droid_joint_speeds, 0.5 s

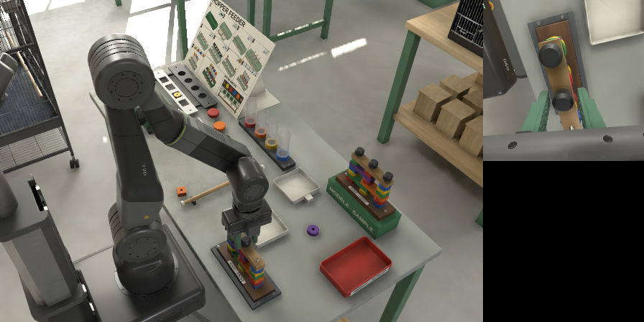R joints 10 11 124 0 44 -93, 294 -108 140, 0 1 -100, 99 -13 0, 35. Torso joints 464. Base. Camera -89 -707 1143, 37 60 -71, 86 -51 1

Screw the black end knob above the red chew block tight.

[0.00, 0.00, 0.01, -0.01, 0.00, -1.29, 0.68, 0.000, 0.000, 0.000, 0.000]
